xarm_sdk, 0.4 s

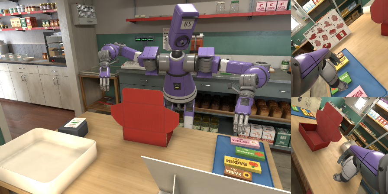R 352 -407 222, 1 -1 -100, 94 34 1, 37, tips 15 21 125, 21 73 125, 4 73 125, -13 73 121. L 523 346 132, -1 0 -100, -97 23 1, 69, tips 15 -4 124, 21 -89 126, 4 -89 125, -13 -90 121. Base. Camera 1398 163 580, -90 -27 -34, -28 96 -3
right.set_servo_cartesian([351.9, -406.5, 221.8, 179.6, 1.0, 110.2])
right.set_gripper_position(325)
right.move_thumb(14.8, 20.9, 124.6)
right.move_index(20.9, 72.6, 124.9)
right.move_middle(3.6, 72.6, 124.9)
right.move_ring(-12.6, 73.5, 121.3)
left.set_servo_cartesian([523.3, 346.0, 132.2, 179.6, -0.3, -103.0])
left.set_gripper_position(614)
left.move_thumb(14.9, -4.5, 124.1)
left.move_index(20.6, -88.7, 125.6)
left.move_middle(3.8, -88.9, 125.0)
left.move_ring(-12.6, -89.5, 121.4)
base.move(0.0, 0.0, 0.0)

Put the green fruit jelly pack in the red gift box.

right.set_servo_cartesian([351.8, -406.7, 221.7, 179.6, 1.0, 110.2])
right.set_gripper_position(327)
right.move_thumb(14.3, 20.6, 124.3)
right.move_middle(3.6, 72.6, 125.0)
left.set_servo_cartesian([554.8, 404.5, 73.3, 180.1, -0.2, -98.9])
left.set_gripper_position(616)
left.move_thumb(14.9, -4.3, 124.0)
left.move_index(20.5, -88.9, 125.6)
left.move_middle(3.8, -89.1, 125.0)
left.move_ring(-12.5, -89.1, 121.4)
base.move(-0.2, -0.1, 0.0)
